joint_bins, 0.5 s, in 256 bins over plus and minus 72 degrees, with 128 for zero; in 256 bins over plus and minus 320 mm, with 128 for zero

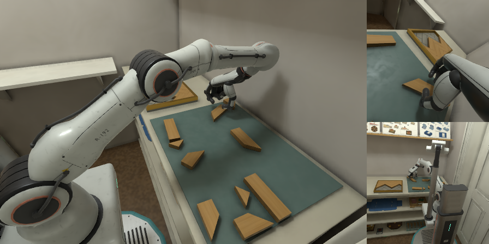R joints -11 53 46 2 109 -139, 696 256 892, 0 0 -100, -37 93 0, 24, tips 24 35 155, 24 99 156, 9 62 105, -14 57 94, -30 55 85. Torso joints 404. Base. Camera 272 -312 1326, 31 73 -61, 92 -39 0

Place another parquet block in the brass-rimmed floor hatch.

128 128 130 129 126 128 48 128 128 128 128 128 128 128 128 128 128 128 128 128 128 128 128 128 128 128
